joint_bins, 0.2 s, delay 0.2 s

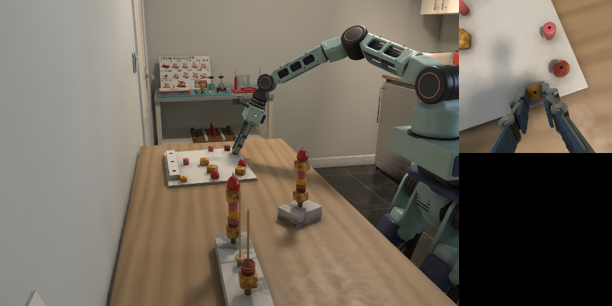R joints 76 70 49 72 -41 38 -27, 540 -475 39, 42 -1 -91, -4 -100 0, 22. Torso joints 405. Base. Camera 793 1010 504, -14 -94 -31, -99 15 -1

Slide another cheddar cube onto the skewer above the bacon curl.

129 126 129 129 129 129 128 33 128 128 128 128
